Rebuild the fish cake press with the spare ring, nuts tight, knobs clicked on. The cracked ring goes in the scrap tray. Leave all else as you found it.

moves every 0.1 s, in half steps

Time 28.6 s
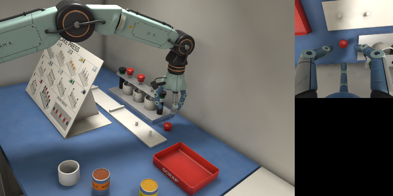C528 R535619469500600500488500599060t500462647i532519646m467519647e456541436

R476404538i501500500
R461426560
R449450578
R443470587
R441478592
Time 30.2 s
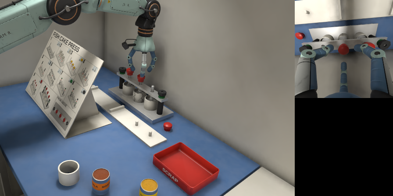C528 R505604514500600500488500599061t500462647i533519646m467519647e440536457

R500518500t500512500i490494500m511494500
R499536497
R499534497t500512500i490494500m511494500
R500518500t500512500i489494500m511493500
R500510500t500504499i496498499m505497498
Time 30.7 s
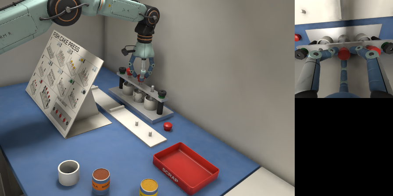C528 R505611514500600500488500599034t500476647i522513647m478513647e440537457

Rt500512495i485492493m515491492
Rt500519489i477487485m525486484
R500498500t500524487i471484481m530483480
R500484500i472484482
R500470500t500517492i479488488m522487487
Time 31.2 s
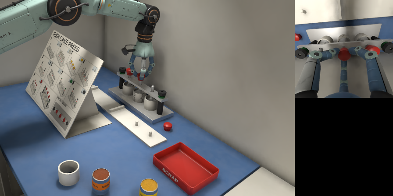C528 R505609514500600500488500599027t500479645i519511645m481511645e440537457

R500464500
R500464500t500518491i477487487m524486486
R500462500t500521489i474485484m527484483
R500468500t500523488i471483481m529483480
R500482500t500524487i470483480m531482479
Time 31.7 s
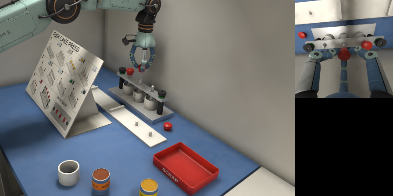C528 R505600514500600500488500599027t500479645i519511645m481511645e440535457

Rt500522488i472484482m528484481
Rt500517492i479488488m522487487
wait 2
R499486480t500514494i482490491m518490491
R501474455t500511495i485492493m515491493
R500482420i486492493m514492493
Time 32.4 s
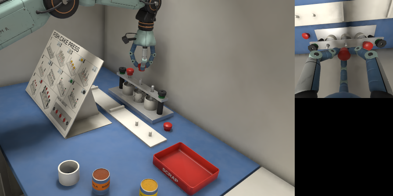C528 R505598511500600500488500599028t500479646i520511645m481511646e439529453

R501500392t500509497i489493495m512493495
R501510382
R501514382t500510496m513493494
R501516382i487493494
R502518380
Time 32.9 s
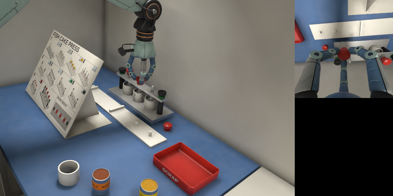C528 R505600478500600501488499599029t500478646i520511646m481511646e434509436

R501518382
R501516382
R500518383i488493495
R500526383
R501546397t500509497i490494496m511494495
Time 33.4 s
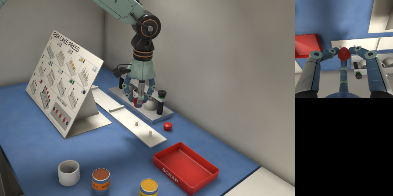C528 R505606445500600501488499599029t500478646i520511646m481511646e432501422

R501568412t500507497i491495496m509495496
R502594442t500508496i490494495m511494495
R501608470t500510495i488493494m512493494
R500604489t500510496
R499588497
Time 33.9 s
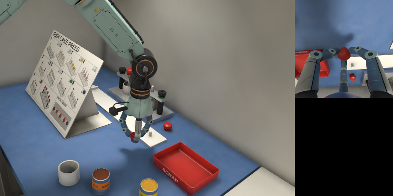C528 R506631431500600500488500599029t500478646i520511646m481511646e442510419

R499558502
R499534502
R498516499t500508497i491495496m510494496
Rt500506498i493496497m508495497
Rt500507497i491495496m509495496
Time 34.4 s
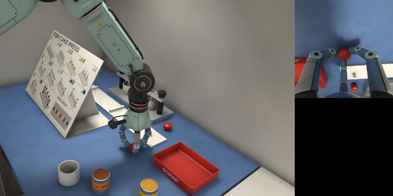C528 R506640431500600500488500599029t500478646i520511646m481511646e446514420

Rt500508497i490494496m511494495
Rt500507497i492495496m509495496
R500500500t500502499i497498499m503498499
R500498500t500499500i501501500m499500500
Rt500497500i503502500m497502500
Rt500495500i504503500m496503500
R500494500t500484500i513508500m486508500
R500484500t500486500i511506500m488507500
R500464500t500490500i508505500m491505500
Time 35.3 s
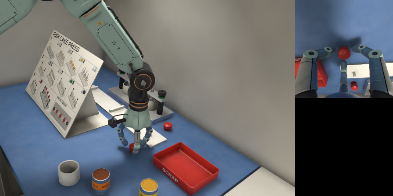C528 R506638431500600500488500599054t500464646i530517646m470517646e445513420

R500440500
R500416500
R501396503
R499390513
R496394526
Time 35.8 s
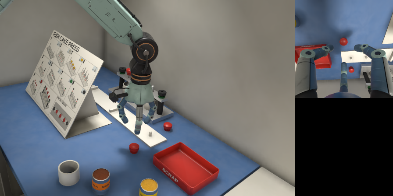C528 R506613432501600500488500599061t500462646i533519646m467519646e435502418

R493414555499498502500
R489436584
R487462601500496500500
R486480609
R484490612502496501500
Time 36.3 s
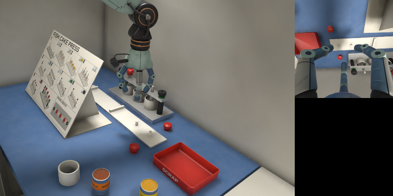C528 R502598454501600499486501599061t500462646i533519646m467519646e429500425

R484490614502496501500
R484490612
R485490611500496500500
R484492612
R485492615502496501500
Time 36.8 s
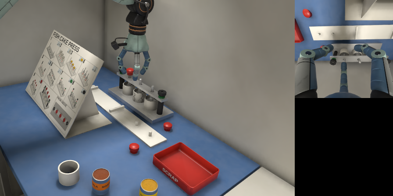C528 R498595486500600499483501598061t500462646i533519646m467519646e430507439

R486492613
R485492611502496501500
R484494612
R484500612501496498500
R486522598
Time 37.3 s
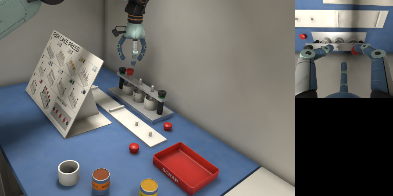C528 R494593517500600499479501598061t500462646i533519646m467519646e432524456

R488544582502498501500
R496556548
R501552520
R500528504
hold
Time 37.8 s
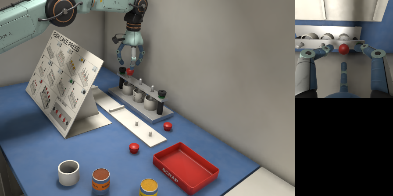C528 R492605529500600500479500598061t500462646i533519646m467519646e434540465

hold
R500500500
hold
hold
R500520500t500511500i491495500m510494500
R501536498
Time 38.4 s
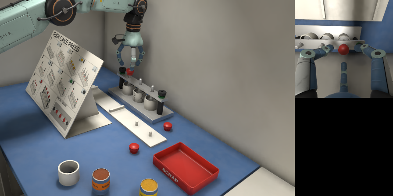C528 R492606529500600500479500598058t500463646i532519646m468519646e434540465

R503532499t500511500i491494500m510494500
R500520500t500511500i491494500m510494500
R500510500t500510500i491495500m509495500
Rt500502500i497499500m503498499
Rt500509496i487493494m514492493
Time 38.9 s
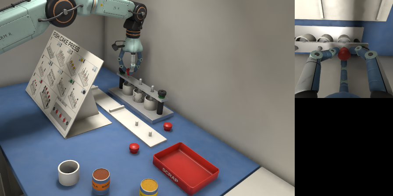C528 R492611529500600500479500598031t500478647i521512647m480512647e435540465

R500498500t500519490i476486485m525485484
R499486502t500518491i478487487m524486486
R500470500m522487487
R500464500
R500464500t500518491i477487487m523486486
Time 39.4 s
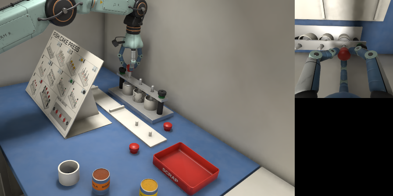C528 R492606529500600500479500598028t500479646i520511645m481511646e434539465

R500464500t500521489i474486484m526485483
R500468500t500523487i471484481m529483480
R500482500t500524486i470483479m530482478
Rt500521488i473484482m528484481
Rt500516493i479488488m522487487
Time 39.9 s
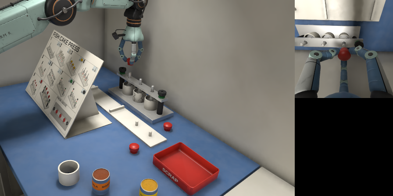C528 R492600529500600500479500598027t500479645i520511645m481511646e434539465

hold
hold
R505504476t500513494i482490491m518489490
R513508447t500511495i485492493m515491492
R522508418t500510495i486492493m514492493
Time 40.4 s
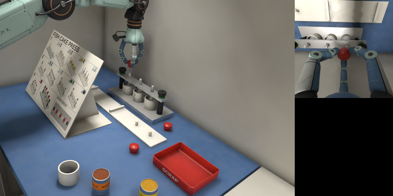C528 R494601524500600500479500598028t500478646i520511645m481511646e434532461

R526512398
R527514392t500511495
R528516388
R530516385t500510496i487493494m513492494
R530514389
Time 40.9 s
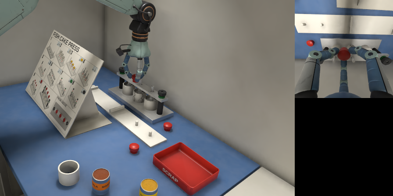C528 R501605494500600500478500598028t500478645i520511646m481510646e435516445

R531516387i488494494m512493494
R529518393
R527534397t500508497i490495495m510494495
R525554407t500507497i491495496m509495496
R517580431t500506498i493496497m507496497
